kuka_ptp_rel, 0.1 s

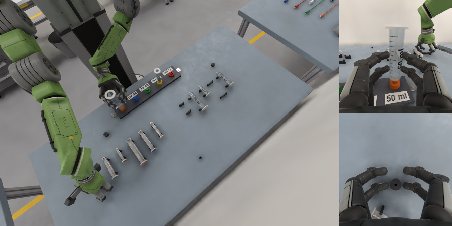R joints 9 26 27 30 136 81 -57, 659 -373 11, 21 -37 -91, -87 -50 0, 29, tips 18 -22 131, 18 23 130, -18 23 130, -18 -22 131. L joints -71 -21 23 72 61 73 -2, 415 -100 89, 98 -17 0, -17 -98 0, 24, tips 18 20 145, 18 -20 145, -18 -20 145, -18 19 145. Torso joints 794. Base. Camera 820 -66 675, -33 18 -93, 61 79 -7

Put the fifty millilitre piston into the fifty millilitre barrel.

R: PTP_REL {A1 0.00, A2 0.10, A3 -0.08, A4 -0.06, A5 0.01, A6 -0.05, A7 0.03}
R: GRIP(22.9)
R: SET_thumb({thumb_x 0.0, thumb_y 1.8, thumb_z 0.0})
R: SET_index({index_x 0.0, index_y -1.3, index_z 0.0})
R: SET_middle({middle_x 0.0, middle_y -1.3, middle_z 0.0})
R: SET_ring({ring_x 0.0, ring_y 1.3, ring_z 0.0})
L: PTP_REL {A1 0.01, A2 0.21, A3 -0.18, A4 -0.30, A5 -0.14, A6 0.03, A7 0.29}
L: GRIP(8.8)
